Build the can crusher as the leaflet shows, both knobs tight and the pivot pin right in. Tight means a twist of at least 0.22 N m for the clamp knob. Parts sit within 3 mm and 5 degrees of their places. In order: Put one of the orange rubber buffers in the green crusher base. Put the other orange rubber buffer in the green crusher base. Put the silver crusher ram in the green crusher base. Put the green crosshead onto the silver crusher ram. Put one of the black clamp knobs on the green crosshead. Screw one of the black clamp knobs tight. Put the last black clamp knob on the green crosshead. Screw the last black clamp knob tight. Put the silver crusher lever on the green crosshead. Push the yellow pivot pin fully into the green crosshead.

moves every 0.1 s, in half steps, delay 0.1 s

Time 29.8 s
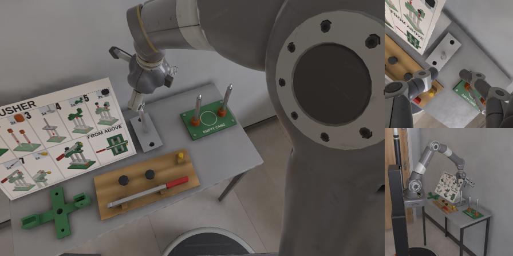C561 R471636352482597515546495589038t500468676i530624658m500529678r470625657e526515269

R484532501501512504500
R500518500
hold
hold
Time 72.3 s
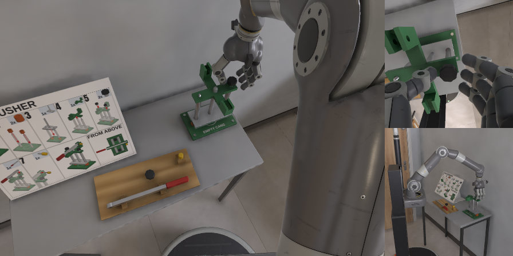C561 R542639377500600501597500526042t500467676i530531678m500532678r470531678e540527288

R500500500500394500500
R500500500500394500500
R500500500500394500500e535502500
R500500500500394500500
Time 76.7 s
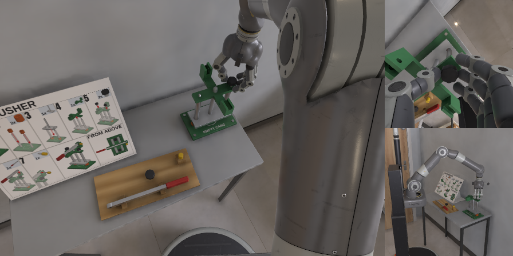C561 R541640377500600500592500460028t500474676i530520677m500526678r470520677e534528288

R500500500500606500500t500505498e474506502
R502500500500606500500t500505499
R502500500500600500500
R500500500500580500500
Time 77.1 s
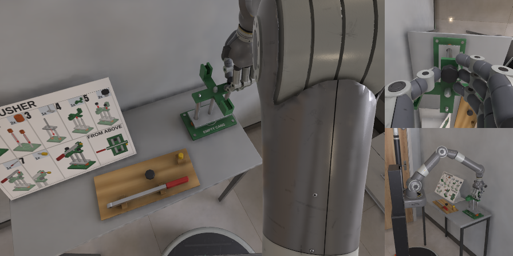C561 R541640377500600501534501406028t500474676i530520677m500526678r470520677e528529289

R500500500500554500500t500503499m500496499
R500500500498526500500t500501500m500499500
Rt500499500i500501500m500501500r500501500
Rt500497500i500503500m500502500r500503500
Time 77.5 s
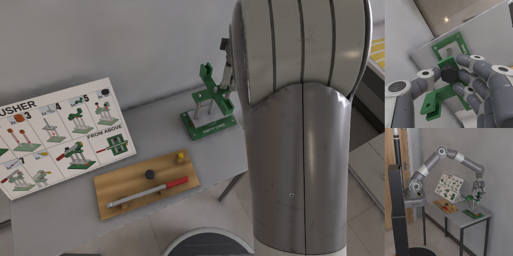C561 R541640377500600500490500400029t500474676i530520677m500527679r470520677e524530289

R500500498t500496500i500504500m500503500r500504500
Rt500494500i500507500m500505500r500508500
Rt500494500i500508501r500509501
Rt500496500i500507501m500502500
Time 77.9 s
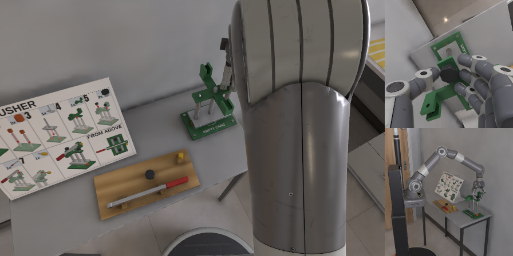C561 R541640377500600500490500400037t500470676i530524677m500530679r470524677e524530289

Rm500500499r500504500
hold
R500500500500494500500r500501500
R500498498500474500500i500501500
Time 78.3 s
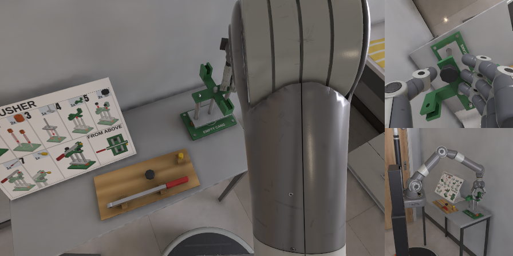C561 R541640377500600500491500400042t500466676i530531678m500532678r470531678e524530289

R501494496502448500500
R504496497502420500500
R502498500500400500500
R500500502500394500500
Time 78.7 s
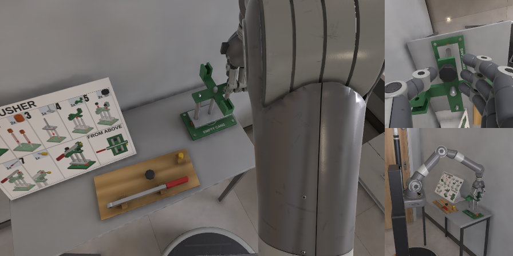C561 R542639377500600501529501404042t500466676i530531678m500532678r470532678e527529288

R500500500500394500500
R502498500500394500500
R500498502500394500500
R500500502500394500500
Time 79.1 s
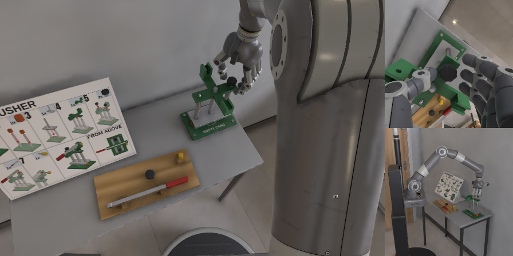C561 R542639377500600500590500456042t500466676i530531678m500532678r470532678e534527288

R500500500500394500500
R500500500500394500500e536498500
R500500500500394500500
R500500500500394500500
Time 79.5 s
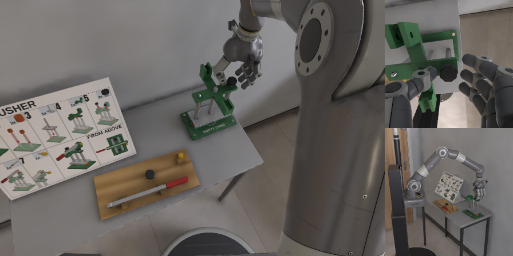C561 R542639377500600500594500535042t500466676i530531678m500532678r470532678e541527288

R500500500500392500500
R500500500498394500500
R500500500498394500500
R500500500500394500500
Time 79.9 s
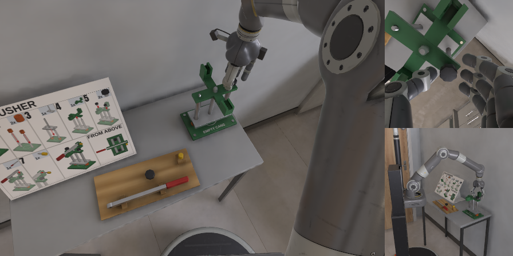C561 R542639377500600500538500593042t500466676i530531678m500532678r470532678e547527288

R498500500500394500500
R498500500500394500500
R500500500500394500500
R500500498500396500500
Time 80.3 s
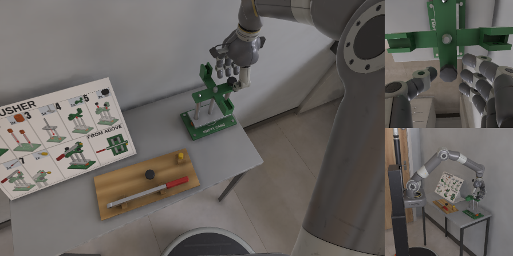C561 R541639377500600500458500591042t500466676i530531678m500532678r470532678e553528289

R500500498500398500500
R500500500500398500500
R500500500498400500500e531510503
R500500498500400500500
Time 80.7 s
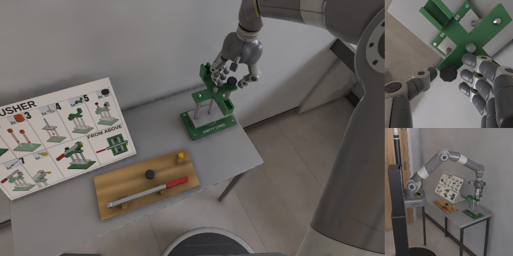C561 R541639377500600501406500533042t500466676i530531678m500532678r470532678e558529289

R500500500500400500500t500504499i500497500m500497500r500496500
R500502500500416500500t500506499i500495500m500496500r500495500
R502506502500440500500t500506500i500495500m500496500r500495500
R504504501500466500500t500505500i500495500m500496500r500495500
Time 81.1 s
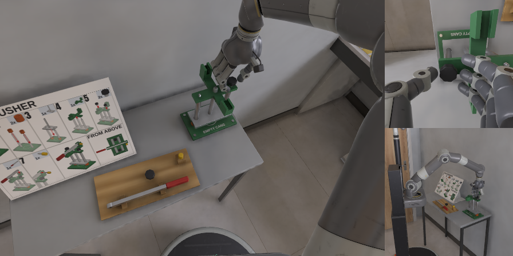C561 R541639377500600500407500462037t500469676i530529678m500530678r470529678e564531289

R502502500t500505500i500495500m500496500r500495500
Rt500501500i500499500m500501500r500499500
Rt500505498i500499499m500498499r500498499
R500500500500504500500t500512496i500496498m500494498r500495498
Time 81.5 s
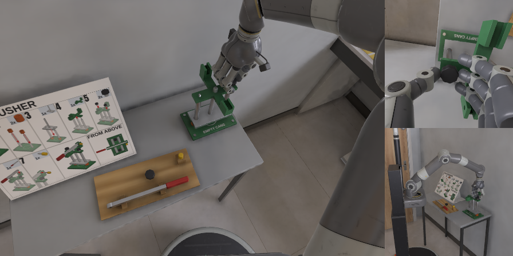C561 R542640377500600500414500448030t500473676i530524678m500527678r470524678e565531289

R500500500500522500500t500517494i500493498m500491498r500493498
R498498498500544500500t500516494i500493498m500490497r500493498
R498498498500570500500t500515494i500494498m500488497r500495498
R497498496500592500500t500513496i500497500r500497500
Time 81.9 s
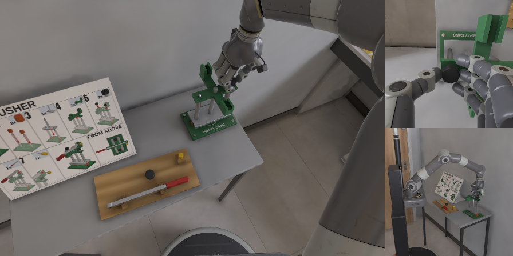C561 R542640377500600500407500464027t500477675i530518676m500528678r470518676e564531289

R496498499500600500500t500510497i500500501m500489498r500500501
R496498499500604500500t500509497i500502501m500491498r500502501
R496498499500604500500t500507498i500503501m500492499r500503501
R496500501500604500500t500505499i500503501m500493499r500503501e480494499
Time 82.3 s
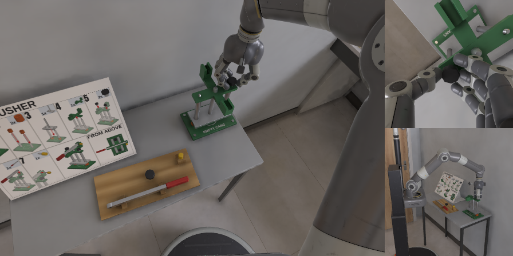C561 R542640377500600500407500536028t500477675i530516676m500528678r470516676e559529289

R496500501500602500500t500504499i500503501m500494499r500503501
R498500500500602500500t500503499i500503501m500495499r500503501
R498500502500604500500t500502499i500503501m500496499
R498500502500606500500r500502500
